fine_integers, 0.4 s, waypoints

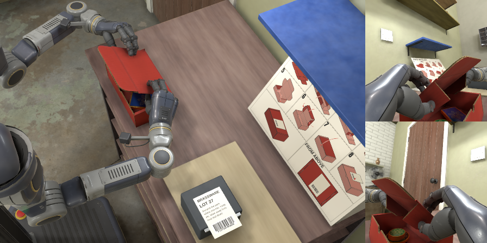R 461 67 865, 7 88 -47, 60 34 72, 19, tips 13 31 124, 24 66 125, 7 65 125, -10 41 61, -21 40 55. L 458 225 865, 11 -88 -46, -62 31 -72, 21, tips 14 -29 125, 24 -66 126, 6 -64 125, -10 -40 65, -21 -39 59. Base. Camera 210 -648 1878, 24 48 -84, 90 -45 0
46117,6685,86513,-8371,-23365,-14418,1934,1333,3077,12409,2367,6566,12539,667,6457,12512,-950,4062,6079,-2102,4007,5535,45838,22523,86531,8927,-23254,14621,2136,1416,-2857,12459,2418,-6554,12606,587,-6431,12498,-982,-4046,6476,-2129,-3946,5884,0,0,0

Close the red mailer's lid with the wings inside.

45525,6406,86063,-7819,-23577,-12837,2112,1313,2900,12407,2370,6700,12551,654,6597,12525,-949,4057,6160,-2068,4014,5532,45148,22856,86058,8401,-23549,13033,2269,1400,-2728,12468,2426,-6672,12614,616,-6559,12503,-986,-4045,6475,-2103,-3949,5899,3,-2,-2
